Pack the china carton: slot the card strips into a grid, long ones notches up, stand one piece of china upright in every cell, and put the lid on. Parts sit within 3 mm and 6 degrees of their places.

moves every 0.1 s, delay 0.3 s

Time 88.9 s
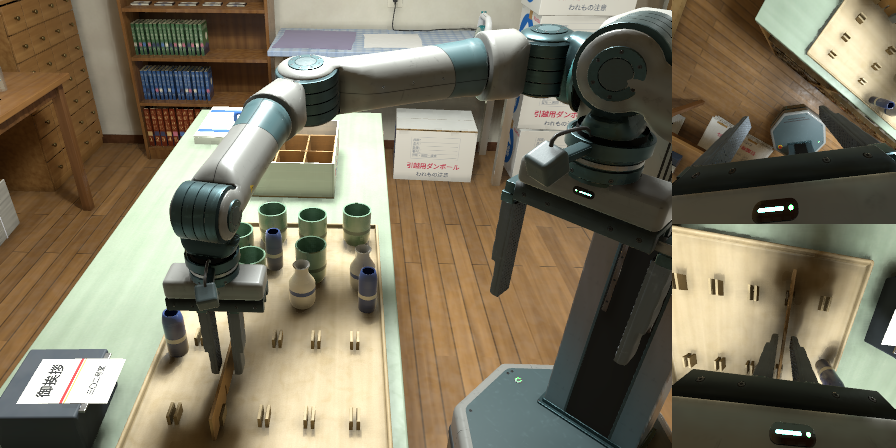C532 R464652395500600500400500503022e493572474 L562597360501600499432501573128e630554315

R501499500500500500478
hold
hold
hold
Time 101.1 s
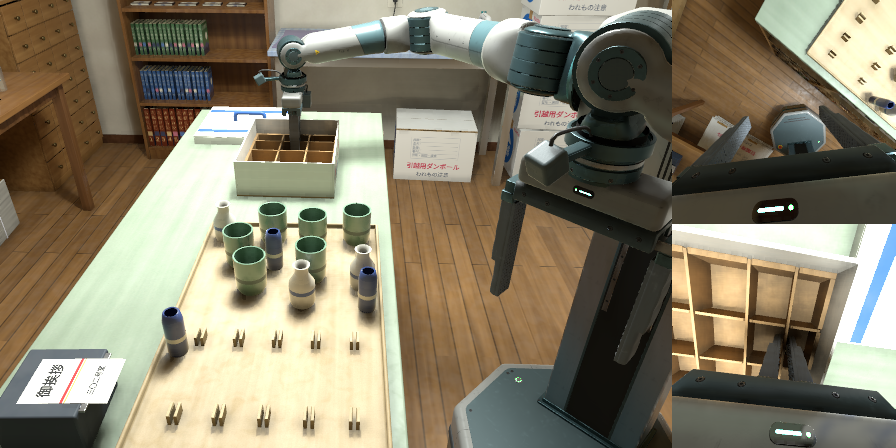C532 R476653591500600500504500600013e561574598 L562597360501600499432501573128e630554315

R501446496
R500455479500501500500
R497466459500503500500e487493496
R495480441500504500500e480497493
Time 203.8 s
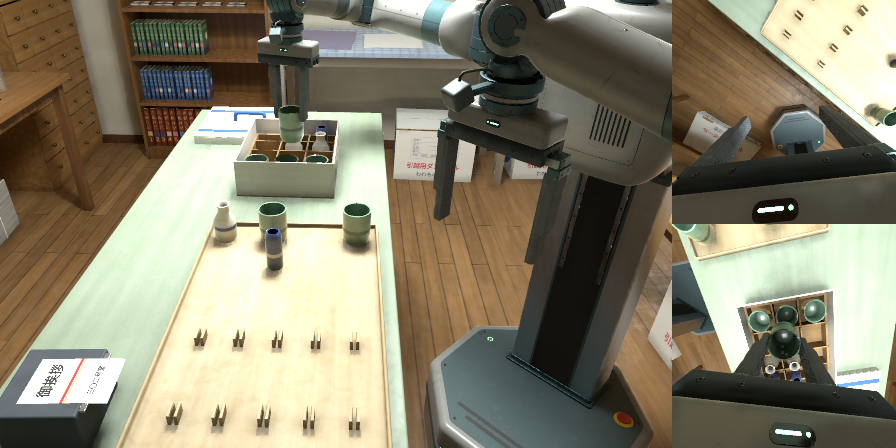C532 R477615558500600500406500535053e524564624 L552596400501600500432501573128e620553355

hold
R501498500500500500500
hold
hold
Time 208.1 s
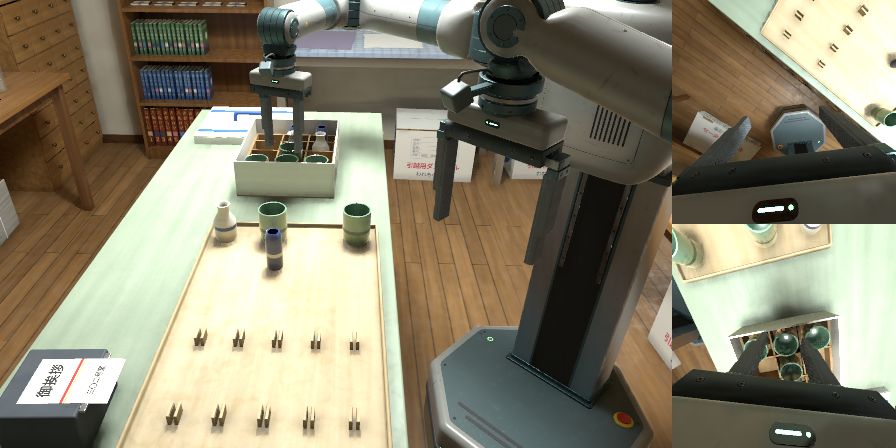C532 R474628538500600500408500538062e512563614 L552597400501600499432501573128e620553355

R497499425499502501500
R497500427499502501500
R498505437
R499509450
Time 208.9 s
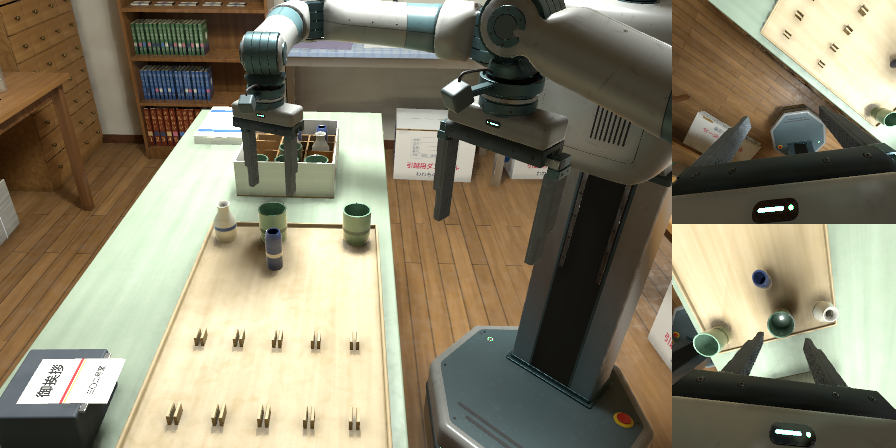C532 R472630492500600500409500542074e487562576 L552597400501600499432501573128e620553355

R501498500500500500500
hold
hold
R502499500
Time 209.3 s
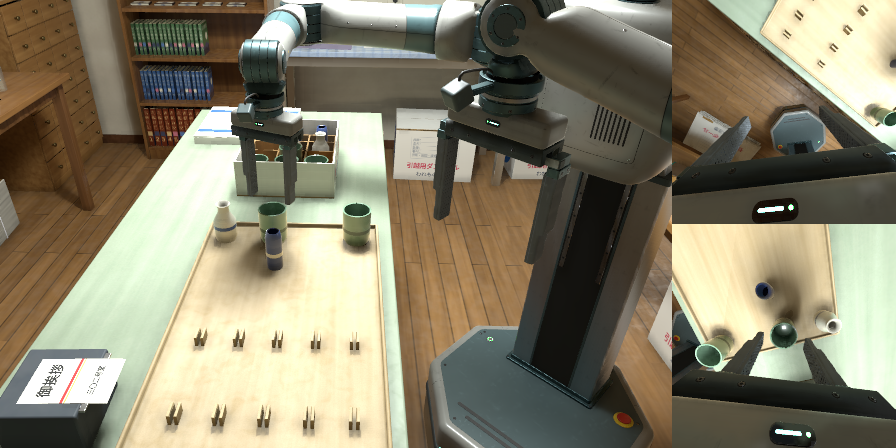C532 R472631489500600500409500542074e486563573 L552596400501600499432501573128e620553355

hold
hold
hold
R501505500e499508497
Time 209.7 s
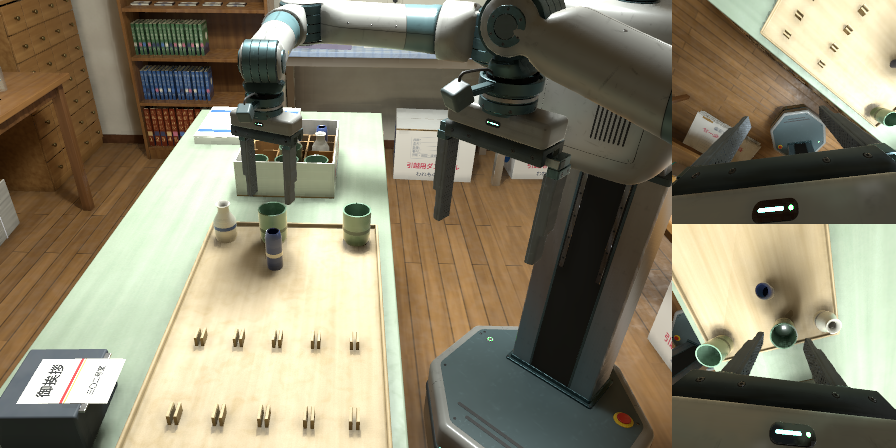C532 R472631489500600500409500542074e486563573 L552596400501600499432501573128e620553355

R502512500e499509497
R502521500
R502525500
R502526500
R501522500
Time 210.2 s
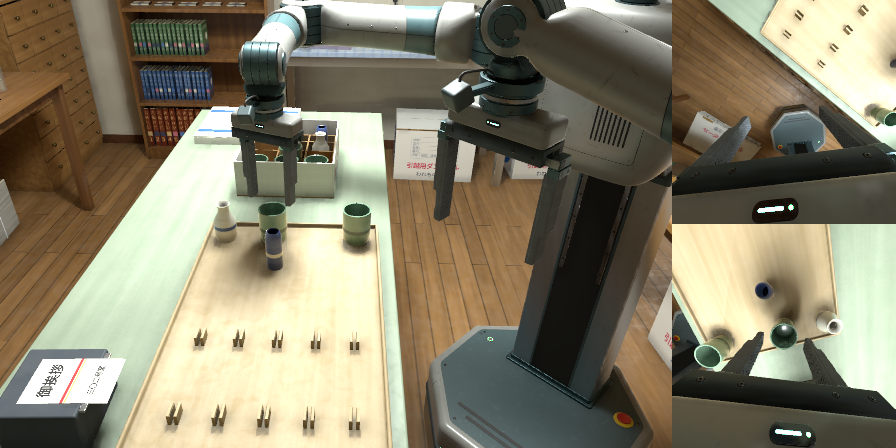C532 R472633489500600500409500542074e486564573 L552597400501600499432501573128e620554355

R501514500
hold
R501501500
hold
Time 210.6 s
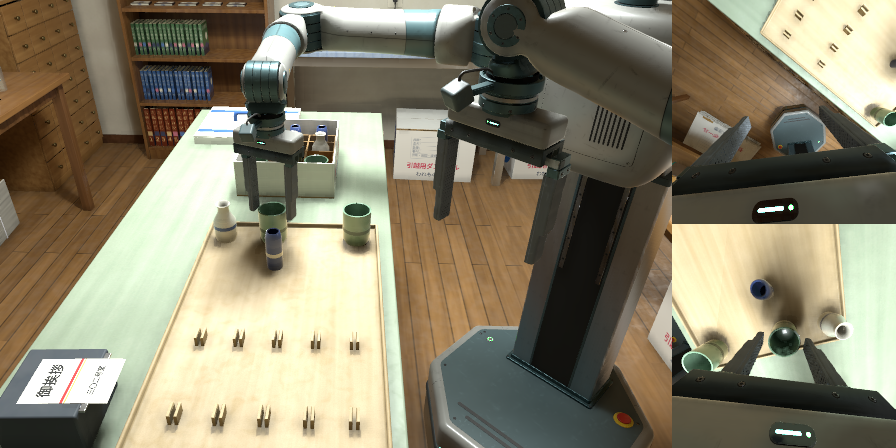C532 R472641489500600500409500542074e486567572 L552596400501600499432501573128e620554356

R502499500500500500473
hold
hold
hold
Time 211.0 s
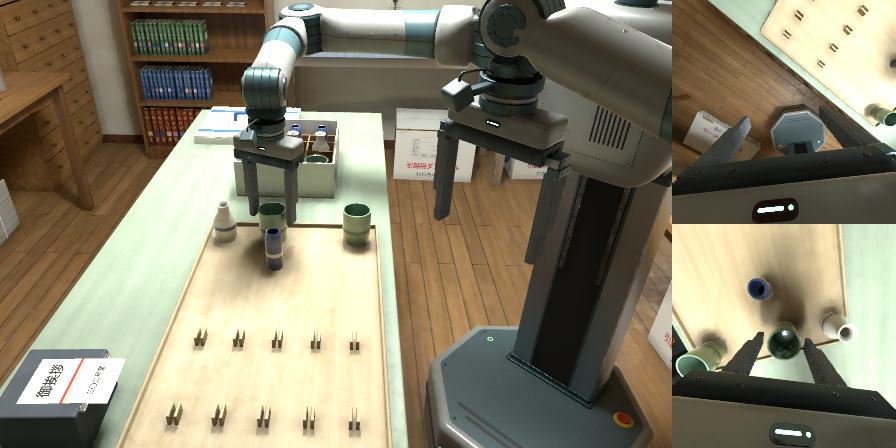C532 R472643489500600500409500542074e486568572 L552596400501600499432501573128e620554356

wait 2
R501491500
R501482500
R501469499
R501462500
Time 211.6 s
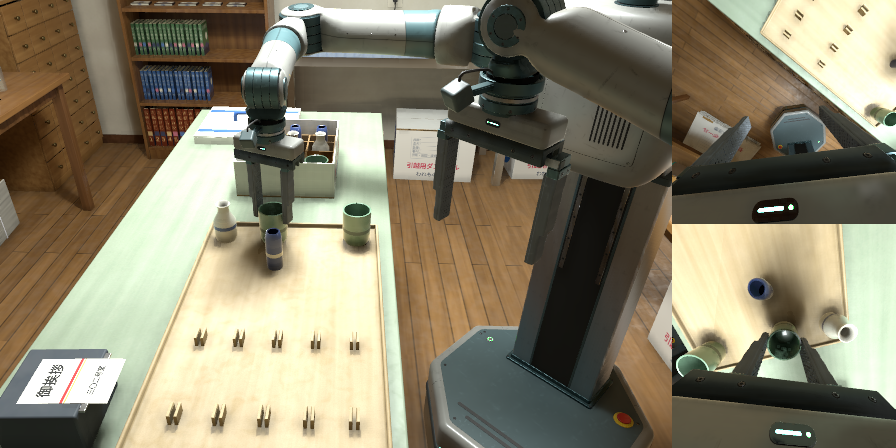C532 R472643489500600500409500542057e486568572 L552596400501600499432501573128e620554356

R502463500
R501470500
R502482500
hold
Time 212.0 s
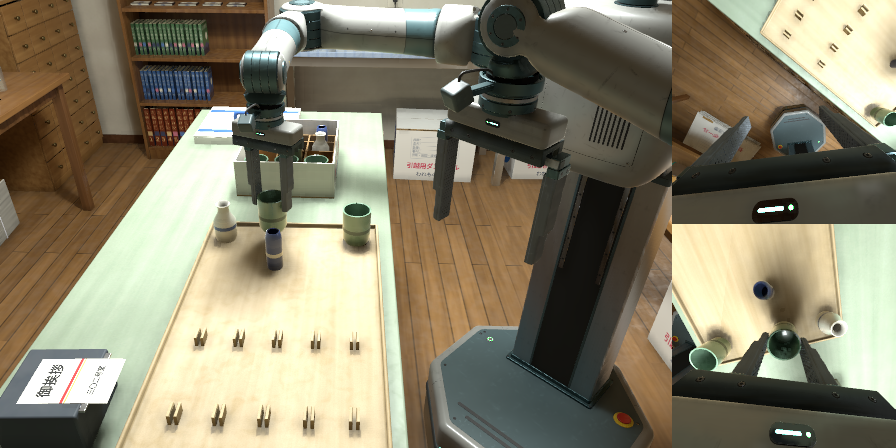C532 R472634489500600500409500542057e486566573 L552596400501600499432501573128e620554356

hold
hold
hold
R501493500
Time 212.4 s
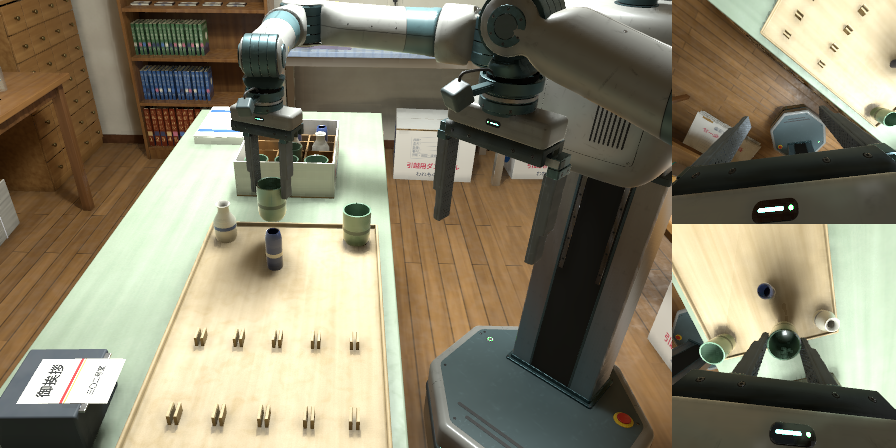C532 R472629489500600500409500542057e486563573 L552597400501600499432501573128e620554356

R501487500
R501479500
R502473503500501500500
R506468516500503500500
R511466533500506500500
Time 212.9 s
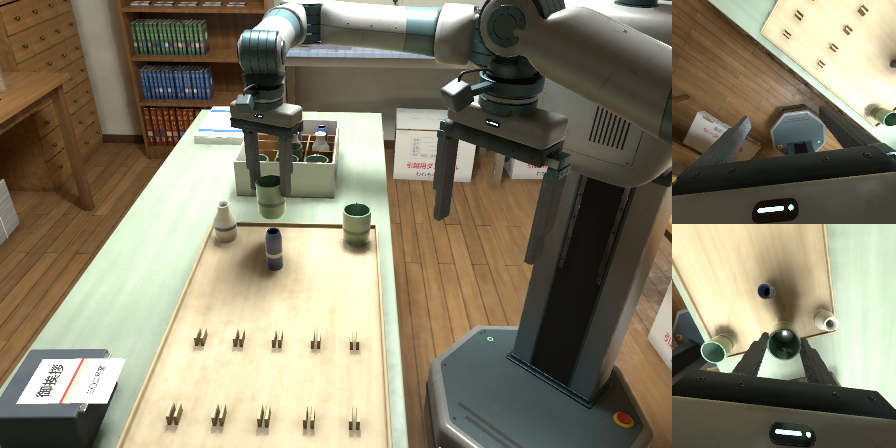C532 R472627489500600500409500542057e486563572 L552596400501600499432501573128e620554356

R516474550500510500500
R519485560500513500500
R520494564500514500500
R521498565501514500500
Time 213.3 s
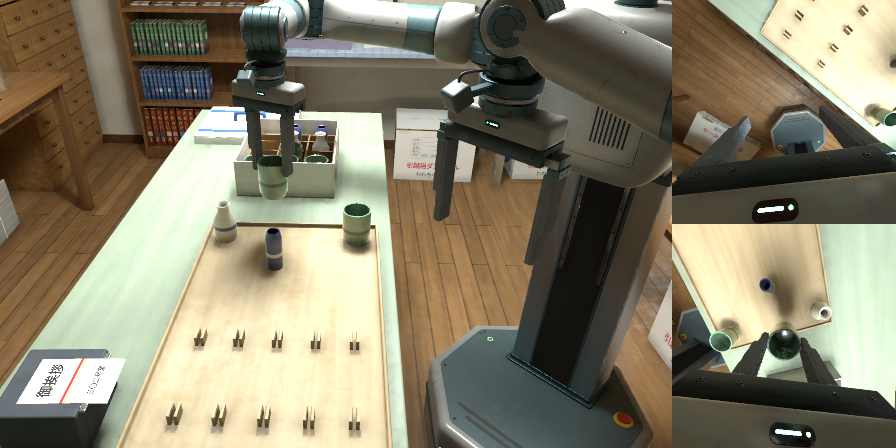C532 R473617494500600500411500545057e487560576 L552597400501600500432501573128e620554356

R521499565501514500500
R521499566501515499500
R521498566500515499500
R521498566500515499500
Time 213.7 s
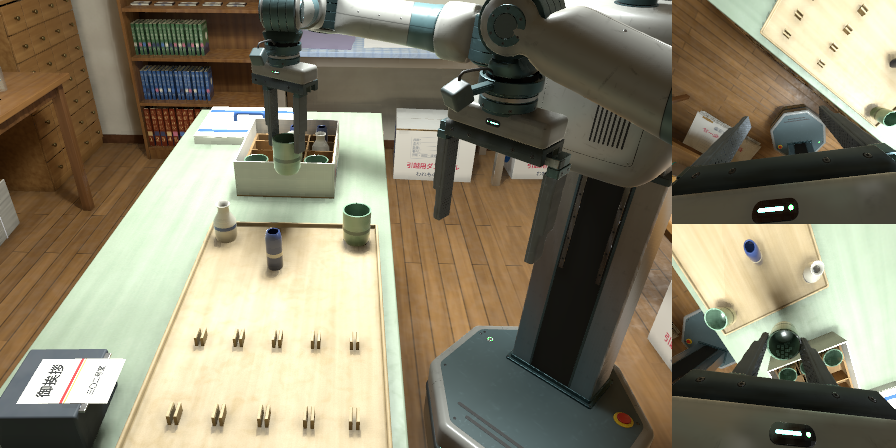C532 R479615515499600499419500559057e497561595 L552596400501600499432501573128e620554356

R521498566500515500500e551511548 Le499501500
R521499565501515500500e553515545
R521500565501514500500
R520502563501513500500
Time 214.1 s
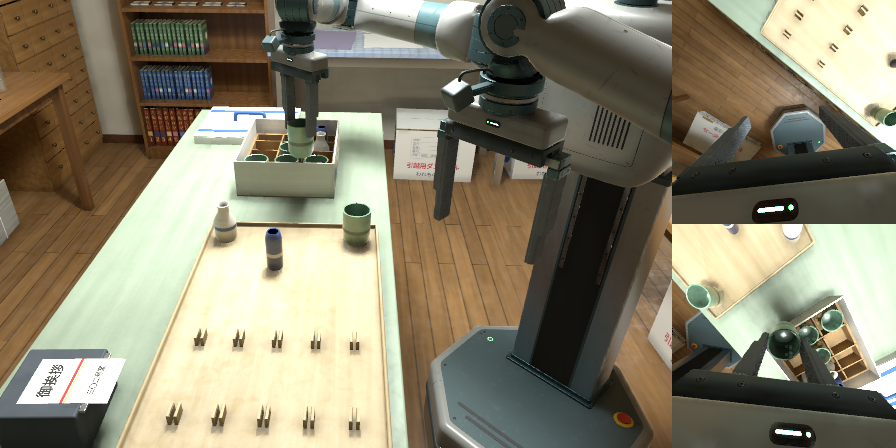C532 R485615537500600499430500571057e511563613 L552596400501600500432501573128e620554355

R517505554501511500500
R514509541500509500500e542499523
R509508524e526493513
Re512493506
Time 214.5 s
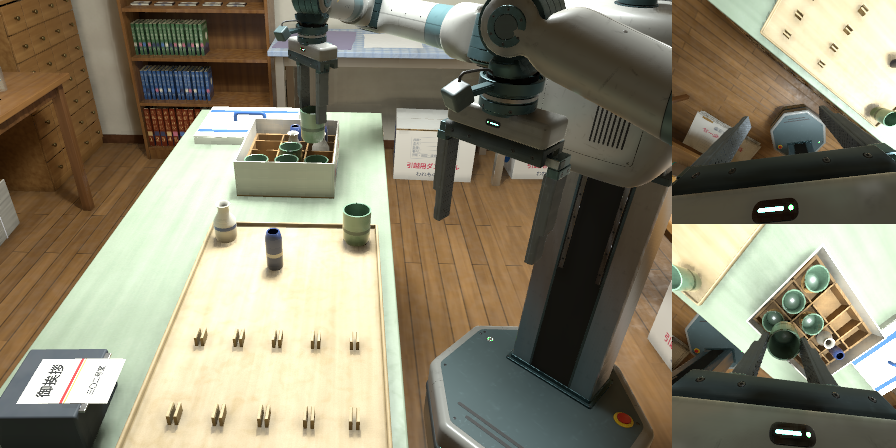C532 R491616558499600500442500582057e530568628 L552597400501600500432501573128e620554355

R502500504
R501499501501500500500
hold
hold
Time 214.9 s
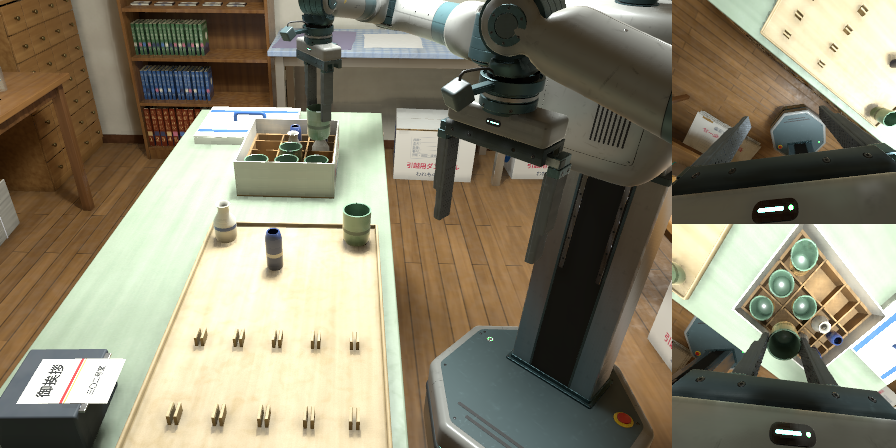C532 R493618566500600500447500585057e541568634 L552596400501600499432501573128e620554355

hold
hold
hold
hold
R501508500
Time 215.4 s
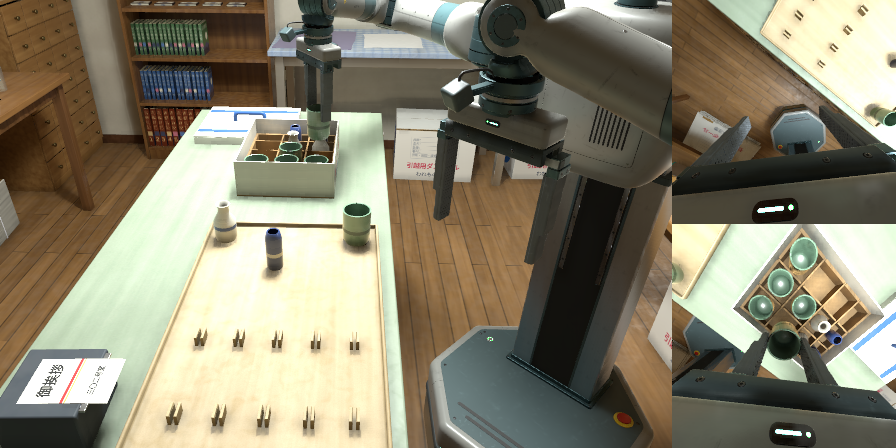C532 R493618566500600501447499585057e541567634 L552596400501600499432501573128e620554356

R501519500
R501530500
R502536499499500500500
R502539500e504502501
R502540500e503503501
R502536500
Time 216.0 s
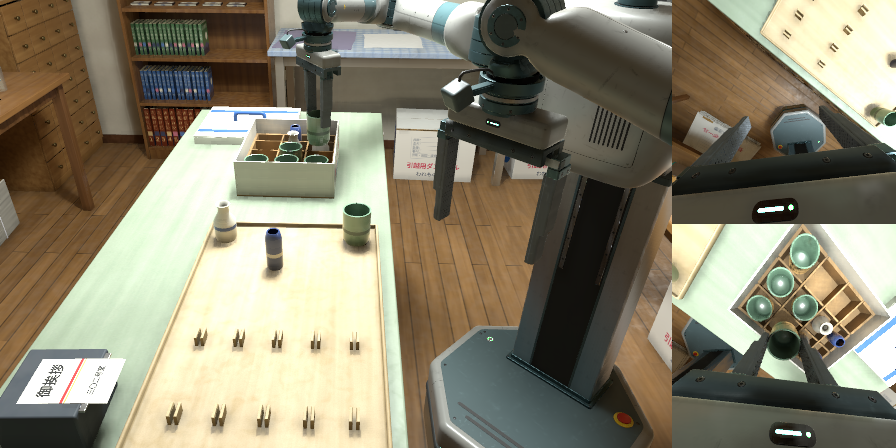C532 R493623566500600501447499585057e541567635 L552596400501600499432501573128e620554356

R501530500
R501522500
R501516500
hold
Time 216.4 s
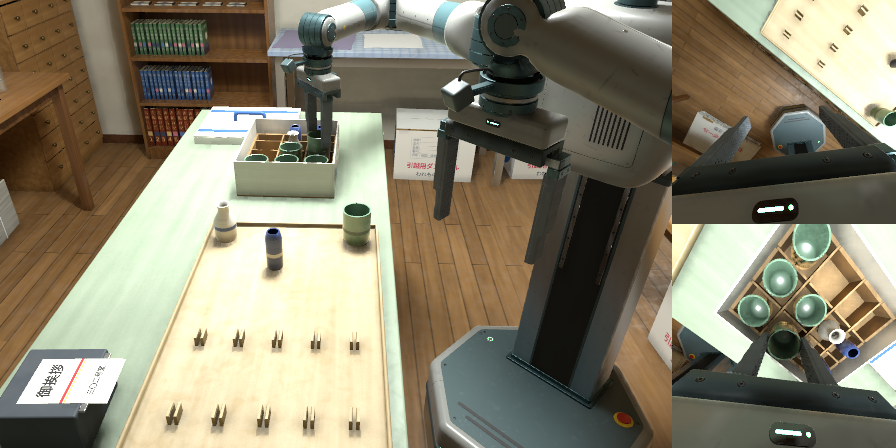C532 R493637566500600500447500585057e543568635 L552596400501600499432501573128e620554356

R502504500
hold
R502499500
hold
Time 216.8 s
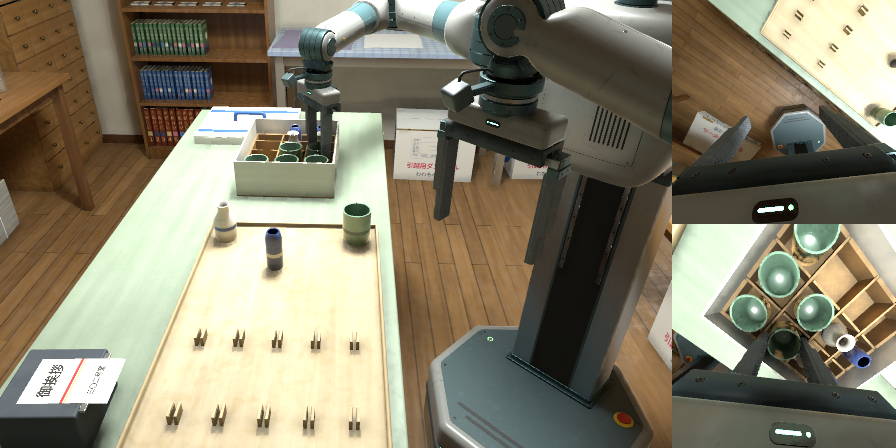C532 R493643566500600500447500585057e542567635 L552597400501600499432501573128e620554356

hold
R502499500500500500514
R501499500500500500505
R501499500
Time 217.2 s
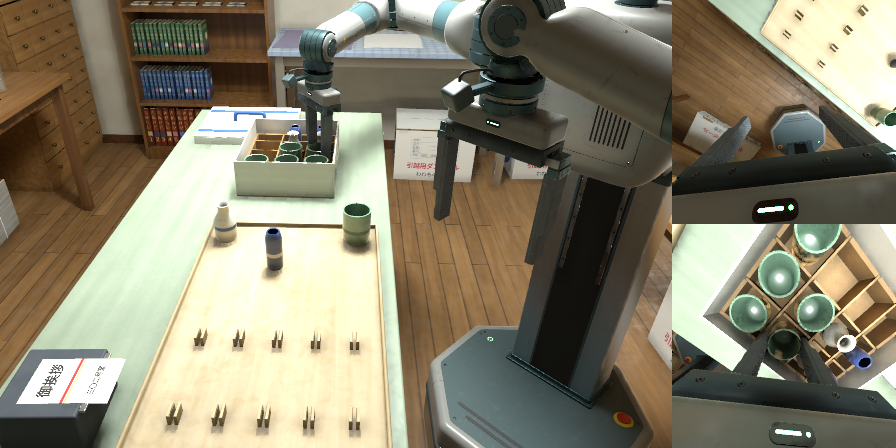C532 R493644566500600500447500585057e542567635 L552596400501600499432501573128e620554356

hold
hold
hold
hold
hold
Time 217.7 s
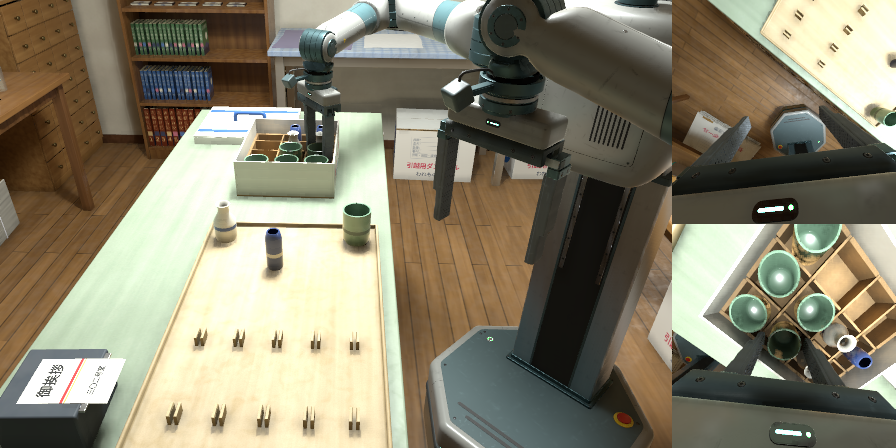C532 R493644566500600500447500585071e542567635 L552596400501600499432501573128e620554356

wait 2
R501491500
R501482500
R501469500e500502500
R502461497e496501498
R504461480e482502491
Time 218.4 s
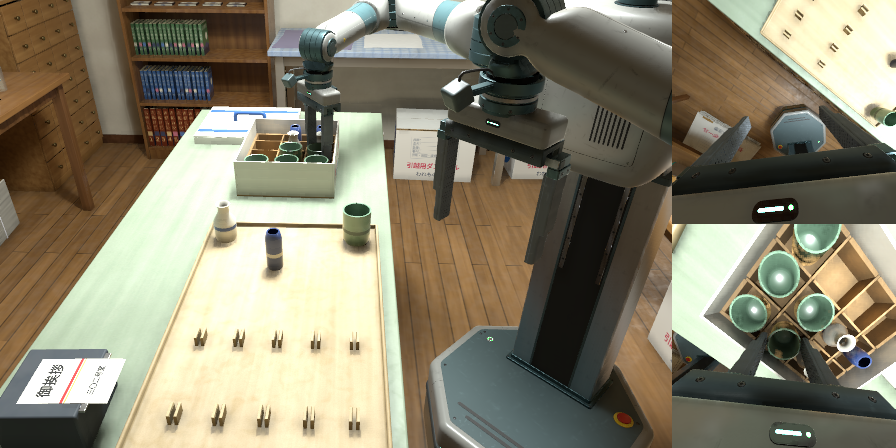C532 R493643566500600500447500585062e542567635 L552596400501600499432501573128e620554356

R507468461
R508480444
R508491436
R509497433
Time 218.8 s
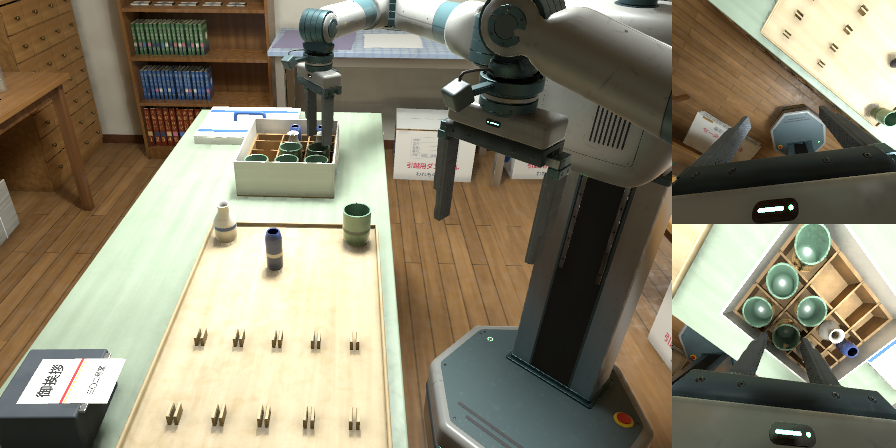C532 R494631563499600500447500585062e542568635 L552596400501600499432501573128e620554356

R510499432
R512499432
R514499432500500500512
R517499432
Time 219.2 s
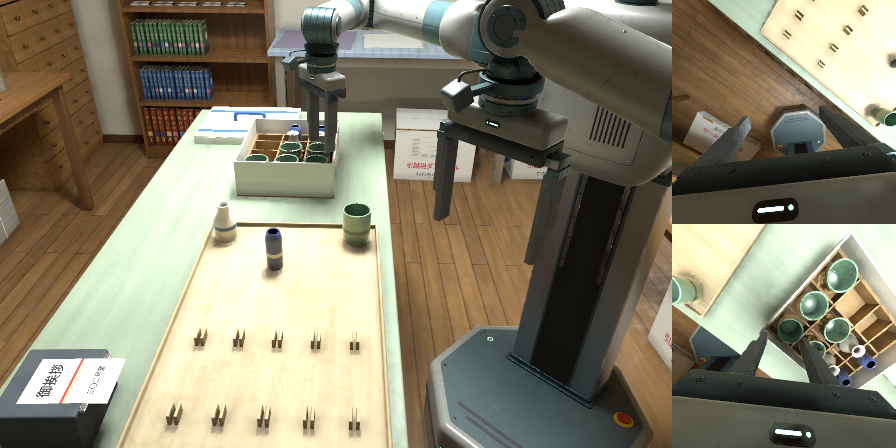C532 R496628543500600500447499585062e525566625 L552597400501600499432501573128e620554355

R519498433
R522498434499500500500
R525499436
R529500437e461496429
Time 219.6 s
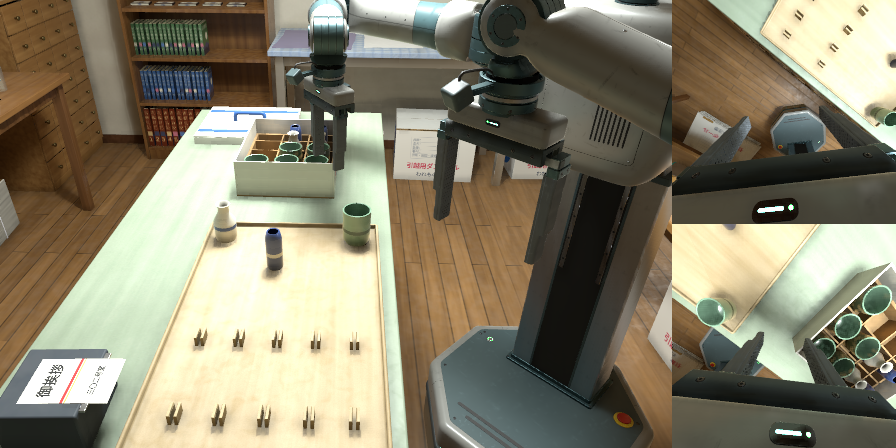C532 R500628521499600501447499585074e506564608 L552596400501600499432501573128e620554355

R530501440e466494428
R527505450
R521509463
R513509478
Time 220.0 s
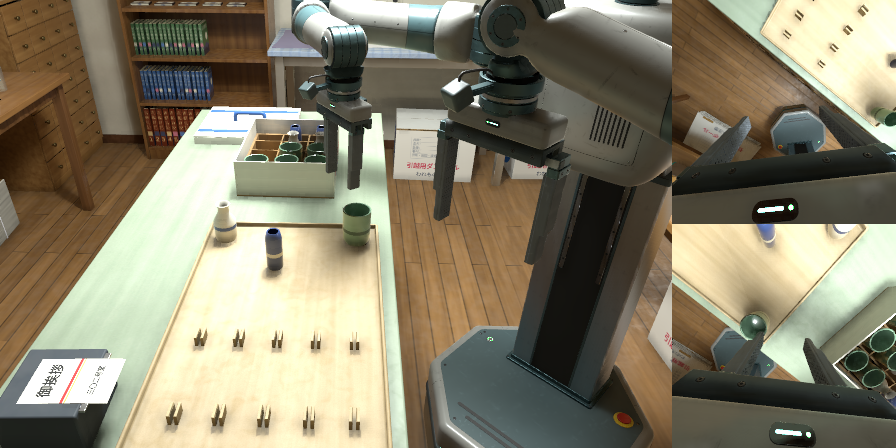C532 R508628500499600501447499585074e491563585 L552596400501600499432501573128e620554355

hold
hold
hold
hold
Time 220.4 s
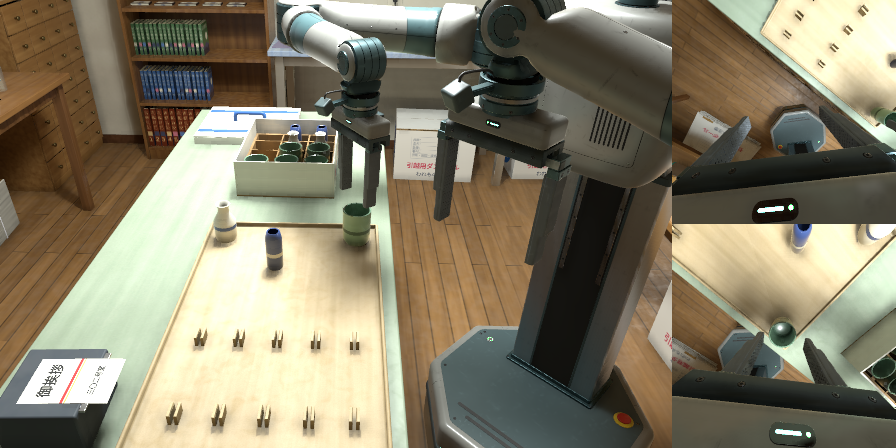C532 R515631488499600501447499585074e484563568 L552597400501600499432501573128e620554356

hold
hold
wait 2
R501505500
R500512499
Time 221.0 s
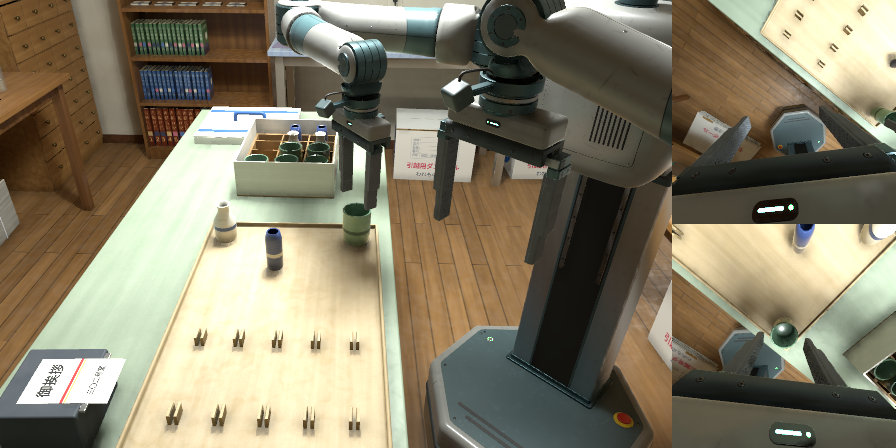C532 R515631488500600500447500585074e484563567 L552596400501600499432501573128e620554356

R501521499
R501526500
R501526500
R501522500
R502514500
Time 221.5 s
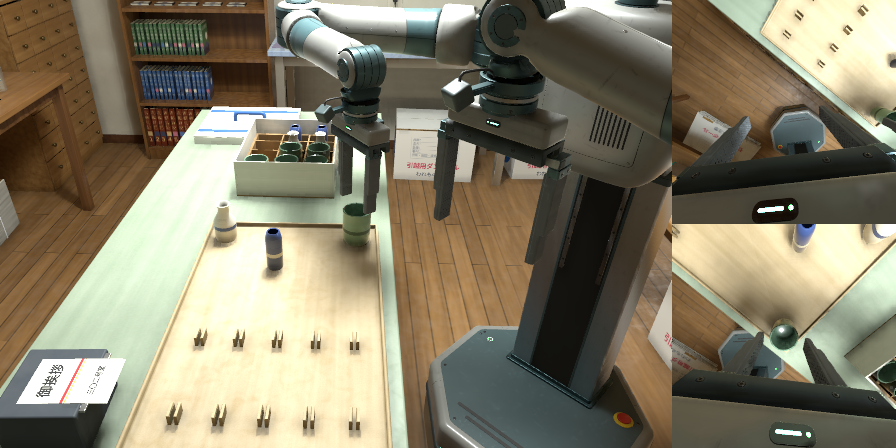C532 R514635488500600500447500585074e484565567 L552596400501600499432501573128e620554356

hold
hold
hold
hold
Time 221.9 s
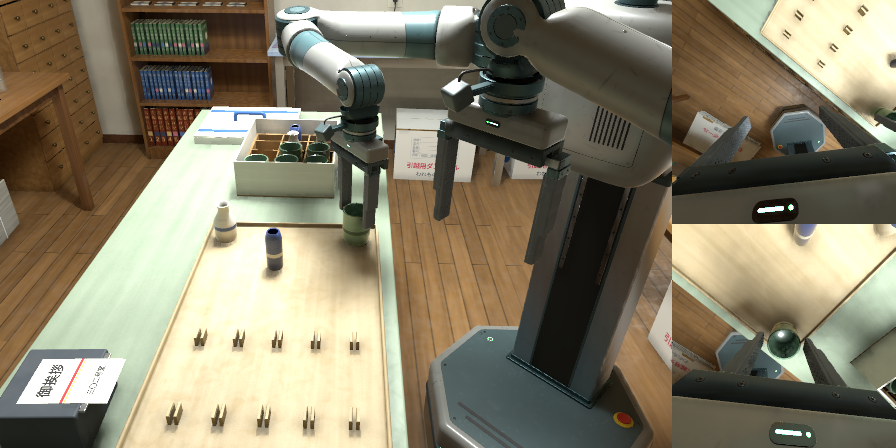C532 R514642488500600500447500585074e484569566 L552596400501600499432501573128e620554356

R501499500500501500474
hold
hold
hold
hold
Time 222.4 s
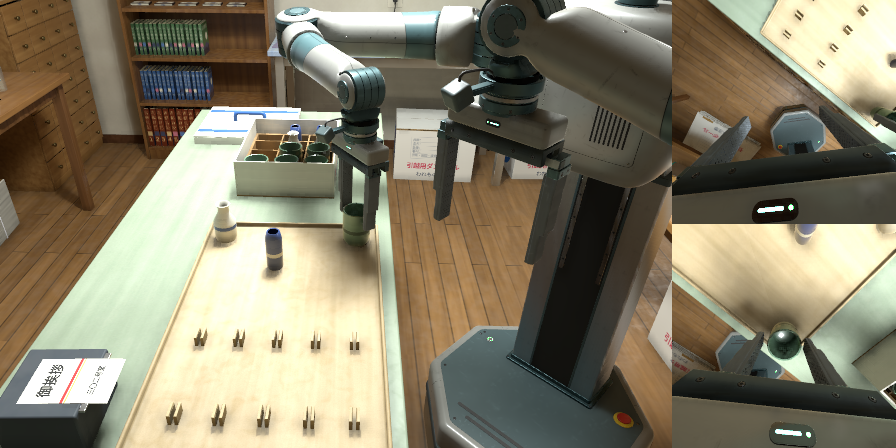C532 R515643488500600500448500585074e484569566 L552596400501600499432501573128e620554356

R501499500500500500491
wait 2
R501491500
R501482500
R501469500
R502462500e500481499 Le500501500
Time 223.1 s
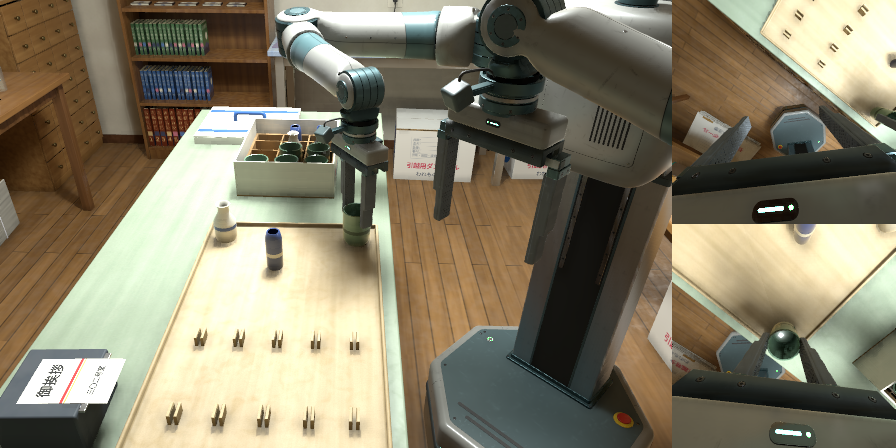C532 R514643488500600500448500585055e484569567 L552596400501600499432501573128e620554356

R502464500
R502471500
R501482500
hold
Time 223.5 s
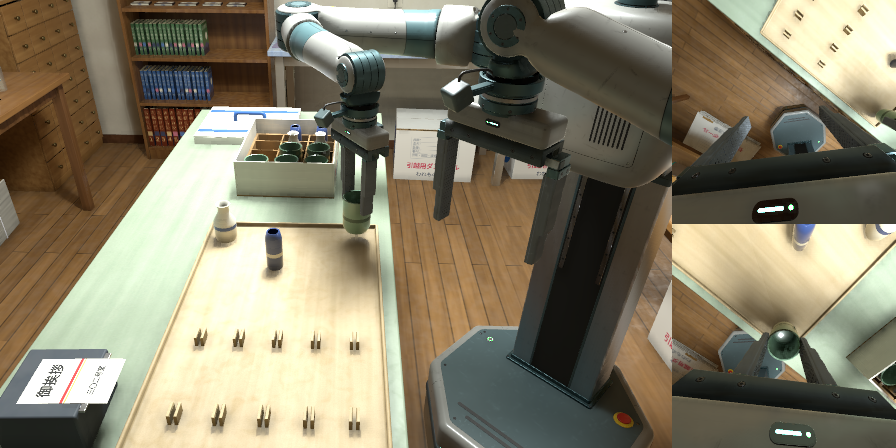C532 R514634488500600500448500585055e484566567 L552597400501600499432501573128e620554356

hold
hold
hold
R502494500
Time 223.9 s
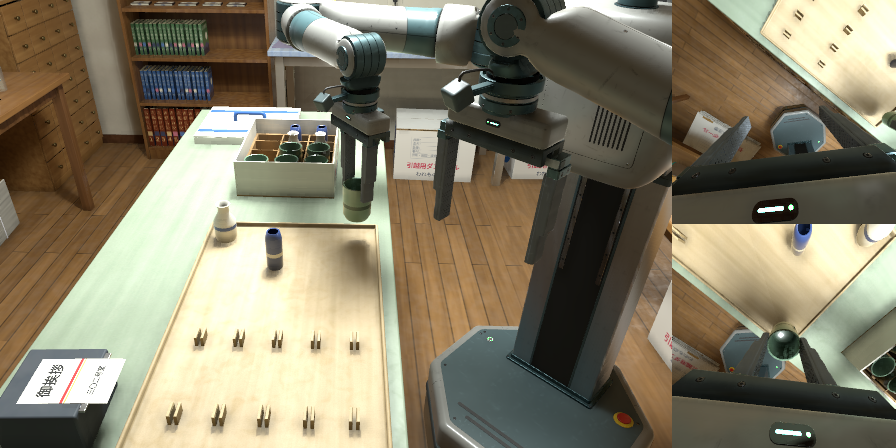C532 R514629488500600500448500585055e484562567 L552596400501600499432501573128e620554356

R502488500
R502479500
R500473502
R490467515
R480467530
R470475546
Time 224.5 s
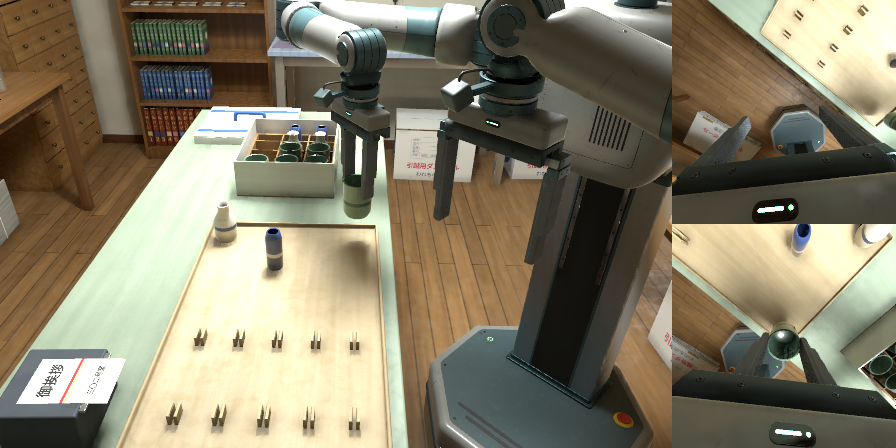C532 R514626488500600500448500585055e484561567 L552596400501600499432501573128e620554356

R464486555e528504564
R461494559e532507564
R460497560e535508562
R460499560
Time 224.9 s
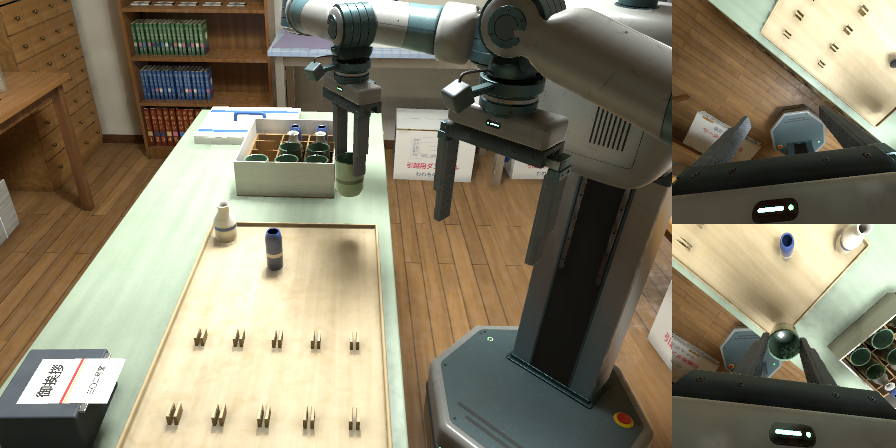C532 R509616495500600500448500585055e488558577 L552597400501600500432501573128e620554356

R460499560
R460499560
R460498560
R459499560
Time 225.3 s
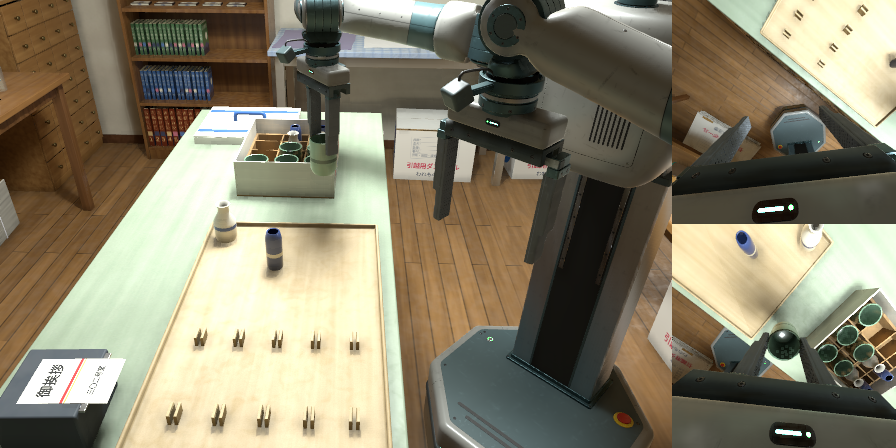C532 R495615514501600499448501585055e499561598 L552596400501600499432501573128e620554356

R459498560
R459498560
R460498560
R460499560
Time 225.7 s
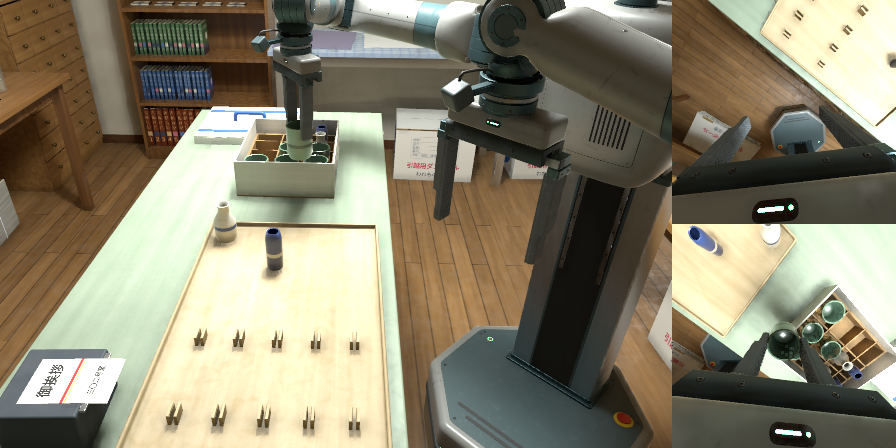C532 R482615533501600499448501585055e510564612 L552596400501600499432501573128e620554355

R461500558e513504511
R466505550e509505508 Le497502501
R474510539
R484509524
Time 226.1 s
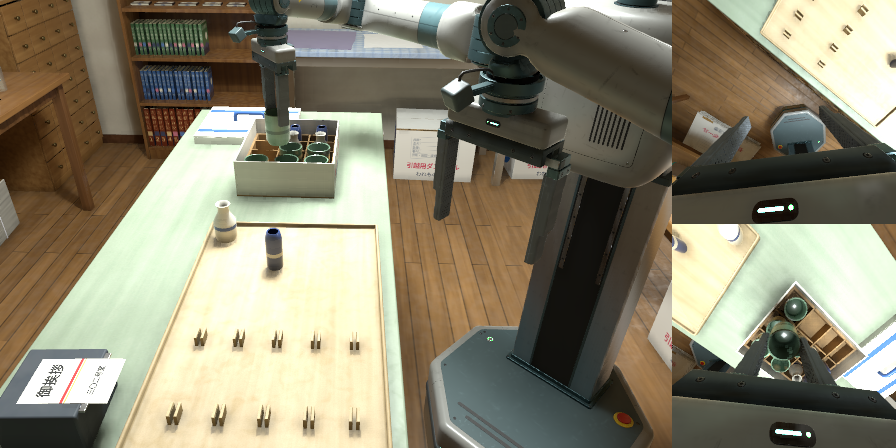C532 R468615553501600499448501585055e518565620 L552596400501600499432501573128e620554355

hold
hold
hold
hold
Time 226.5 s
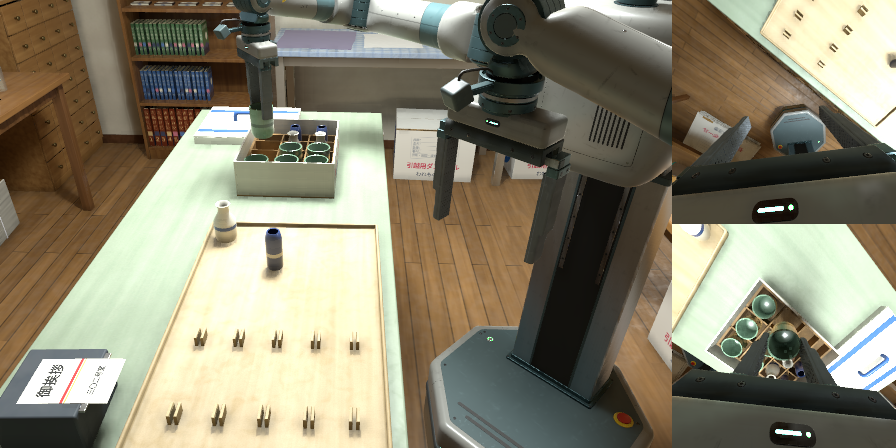C532 R458618567501600500448501586055e521566622 L552596400501600499432501573128e620554355

hold
hold
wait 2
R501507499
R501518499
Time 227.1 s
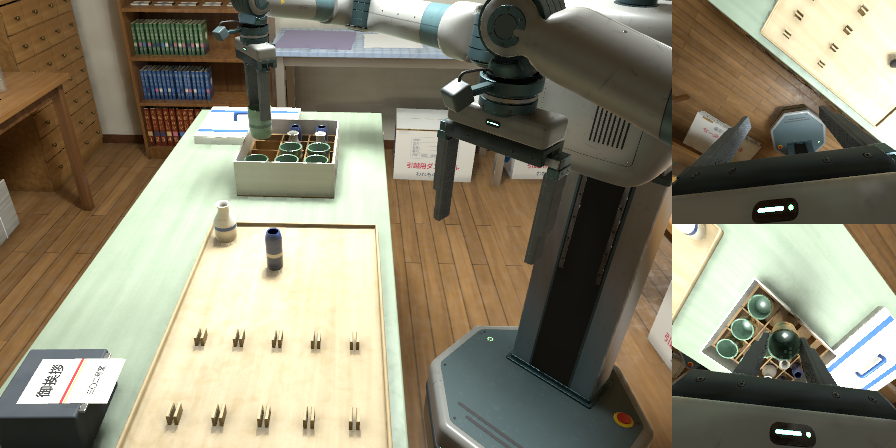C532 R457618568500600500448500585055e521566622 L552596400501600499432501573128e620555355

R501530499
R501536500
R501539500
R502539500
R502535500
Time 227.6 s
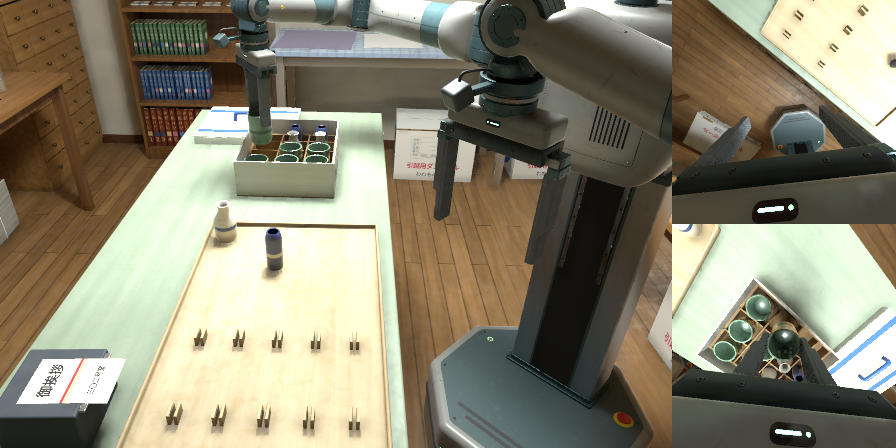C532 R457623568500600500448500585055e521566622 L552596400501600499432501573128e620555355

R502529500
R501522500
R501516500
R501509500
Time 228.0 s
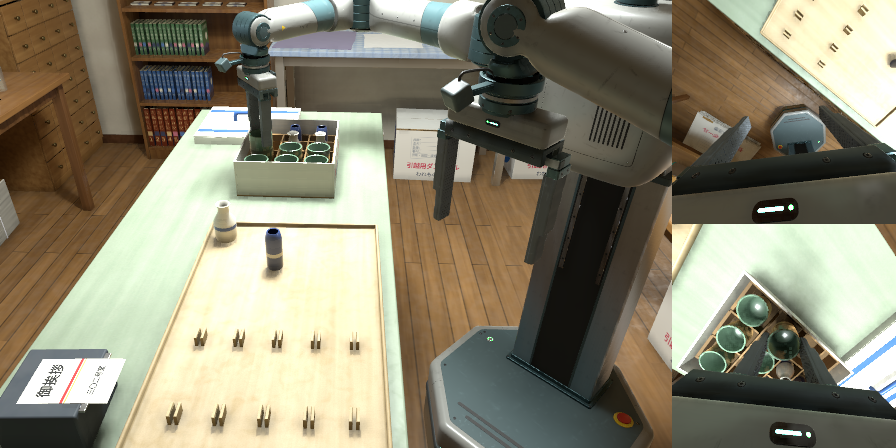C532 R457637568500600500448500585055e522566623 L552596400501600499432501573128e620555355

hold
hold
hold
R502499500500500500514
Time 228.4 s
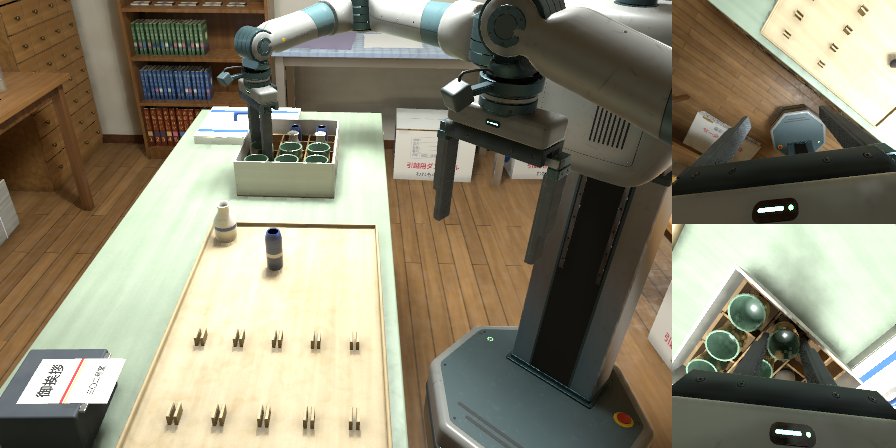C532 R457643568500600500448500585055e522566623 L552596400501600499432501573128e620555355

R502499500500500500507
hold
hold
R501499500
hold
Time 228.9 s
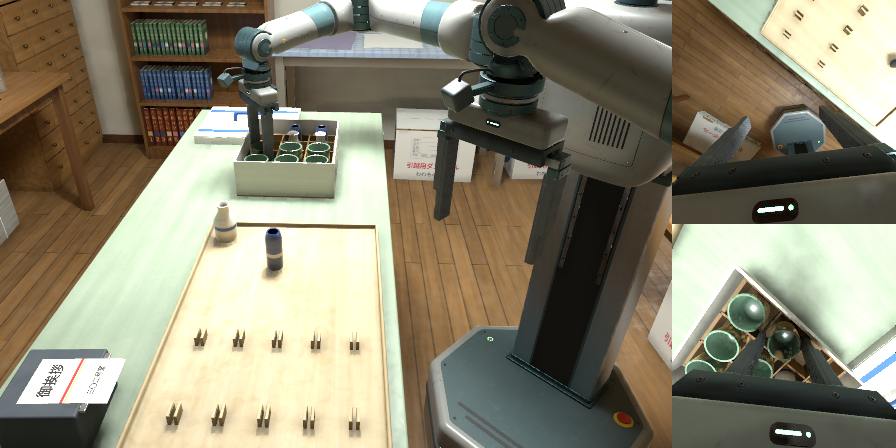C532 R457644568500600500448500585062e522566623 L552596400501600499432501573128e620555355

hold
R501491500
R501481500
R501468500
R502459496e498501498
R505461480e491501492
R508468461e481500485
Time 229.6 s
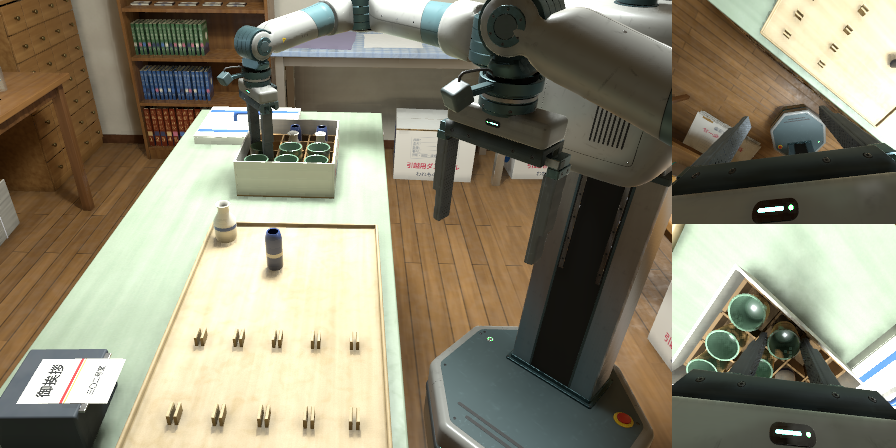C532 R457642568500600500448500585062e522566623 L552597400501600499432501573128e620555355

R510480445
R511490436500499500500
R512496434
R512499433
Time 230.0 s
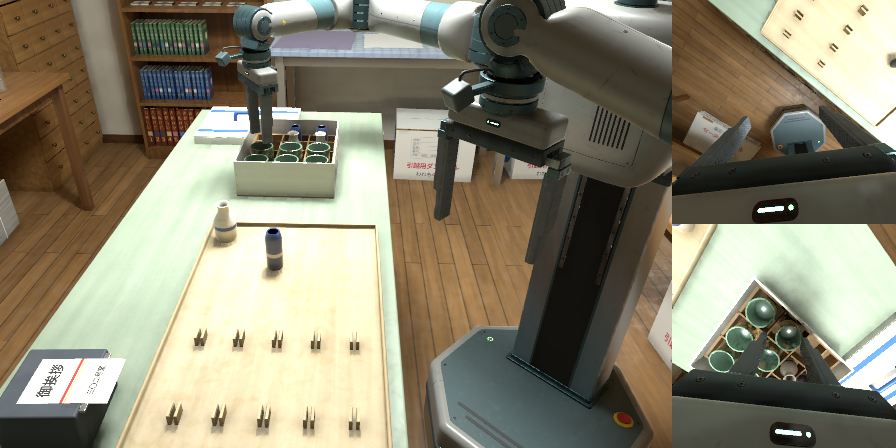C532 R458630563500600500448500586062e520566621 L552596400501600499432501573128e620555355

R512499432
R512499432500500500486
R513499432
R512499432e466494452
